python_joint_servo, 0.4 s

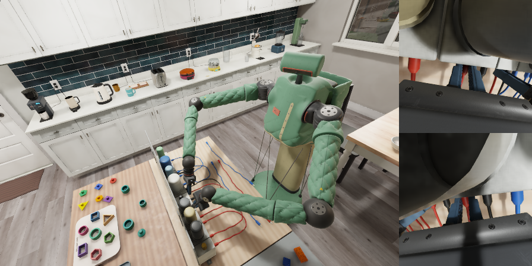R joints 83 31 -105 89 -101 43 -112, 887 -22 57, 30 38 -87, -3 -91 -41, 13. L joints 73 37 -89 90 -106 50 -123, 894 85 60, 32 -39 -86, -3 -91 40, 14. Torso joints 697. Base. Camera 1055 684 1120, -31 -72 -62, -88 47 -10
right.servo_j([1.452, 0.541, -1.825, 1.547, -1.770, 0.751, -1.960])
right.gripper.move(0.013)
left.servo_j([1.274, 0.648, -1.561, 1.567, -1.851, 0.872, -2.141])
left.gripper.move(0.014)
torso.move(0.697)
base.move(0.000, 0.000, 0.000)

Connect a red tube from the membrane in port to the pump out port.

right.servo_j([1.456, 0.556, -1.830, 1.588, -1.850, 0.739, -1.884])
right.gripper.move(0.000)
left.servo_j([1.272, 0.666, -1.562, 1.609, -1.924, 0.855, -2.078])
left.gripper.move(0.000)
base.move(0.001, 0.000, -0.001)
